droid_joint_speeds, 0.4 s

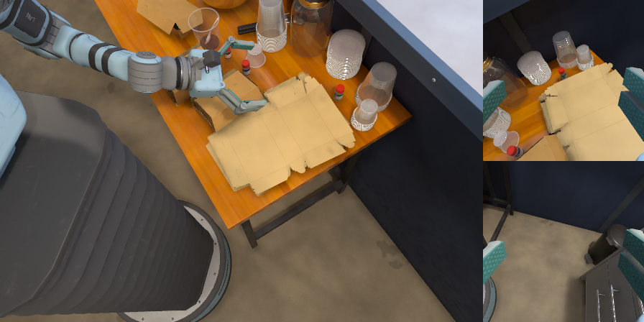R joints -15 37 86 -81 42 -98, 372 -284 154, 63 56 -53, 75 -61 25, 120. L joints -32 23 128 -33 -51 -137, 340 378 253, 79 44 -43, 34 -90 -28, 120. Torso joints 488. Camera 476 -54 860, -18 35 -92, 96 24 -10

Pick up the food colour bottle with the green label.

[0.05, -0.03, 0.05, -0.09, 0.09, 0.11, 0.35, 0.07, 0.00, -0.05, 0.03, -0.03, 0.00, 0.34, 0.000]
